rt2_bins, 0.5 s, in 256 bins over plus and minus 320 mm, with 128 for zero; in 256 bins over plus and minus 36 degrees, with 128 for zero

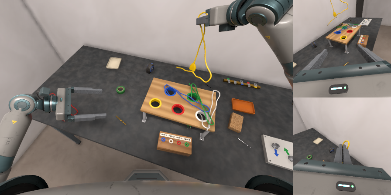R 685 -219 493, 83 24 -50, 28 -96 0, 3. L 451 205 246, 29 -87 -41, -95 -31 0, 128. Base. Head 0 54. Camera 127 -2 744, 58 0 -82, 0 -100 0

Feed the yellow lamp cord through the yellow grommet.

0 128 128 128 128 128 128 254 128 128 128 128 128 128 0 127 116 128 128 128
